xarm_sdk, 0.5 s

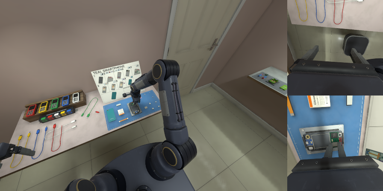R 539 -159 34, 12 9 -99, 99 1 12, 16. L 324 470 225, 0 0 -100, 0 -100 0, 110. Base. Head -24 50. Camera 43 -30 735, 59 -26 -76, -40 -92 0
right.set_servo_cartesian([539.2, -158.8, 34.2, 172.8, -5.3, 91.2])
right.set_gripper_position(127)
left.set_servo_cartesian([324.3, 470.0, 224.9, 179.9, 0.1, 0.0])
left.set_gripper_position(850)
base.move(0.0, 0.0, 0.0)
head.move(-23.8, 49.8)

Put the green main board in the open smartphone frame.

right.set_servo_cartesian([538.7, -160.0, 28.6, 172.9, -5.4, 91.3])
right.set_gripper_position(96)
left.set_servo_cartesian([324.1, 469.8, 225.0, 180.0, 0.1, 0.0])
base.move(-0.1, 0.0, 0.0)
